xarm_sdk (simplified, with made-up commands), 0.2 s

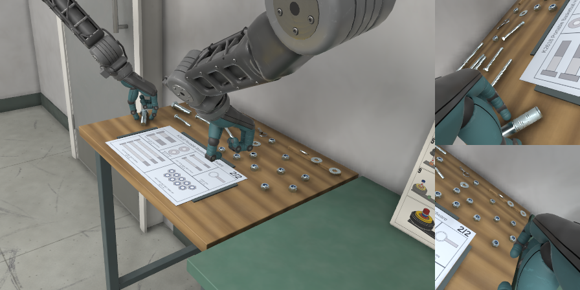R 213 -236 128, 0 0 -100, 100 3 0, 22, tips 16 21 106, 17 73 108, 6 43 74, -10 40 66. L 282 267 15, 0 1 -100, -86 50 0, 17, tips 15 -24 125, 15 -69 125, 6 -43 74, -10 -40 66. Base. Camera -296 -847 568, 55 70 -46, 80 -59 5
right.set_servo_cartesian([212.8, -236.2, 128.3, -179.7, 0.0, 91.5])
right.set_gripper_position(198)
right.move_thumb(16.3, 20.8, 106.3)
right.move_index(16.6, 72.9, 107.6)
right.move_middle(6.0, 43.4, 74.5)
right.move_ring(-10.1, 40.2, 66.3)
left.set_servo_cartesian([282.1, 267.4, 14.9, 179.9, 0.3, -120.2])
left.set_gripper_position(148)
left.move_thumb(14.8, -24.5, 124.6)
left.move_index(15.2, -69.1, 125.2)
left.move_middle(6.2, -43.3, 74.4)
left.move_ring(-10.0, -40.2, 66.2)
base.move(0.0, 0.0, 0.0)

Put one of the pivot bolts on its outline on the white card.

right.set_servo_cartesian([212.8, -236.3, 128.3, -179.7, 0.0, 91.4])
right.set_gripper_position(202)
right.move_thumb(16.2, 20.6, 106.3)
right.move_index(16.2, 73.4, 107.9)
right.move_middle(6.0, 43.4, 74.7)
right.move_ring(-10.1, 40.2, 66.4)
left.set_servo_cartesian([282.1, 267.2, 14.7, 179.9, 0.3, -120.2])
left.set_gripper_position(80)
left.move_thumb(14.8, -30.5, 124.6)
left.move_index(14.9, -65.4, 125.1)
left.move_middle(6.1, -43.3, 74.1)
left.move_ring(-10.0, -40.1, 65.7)
base.move(0.0, -0.1, 0.0)
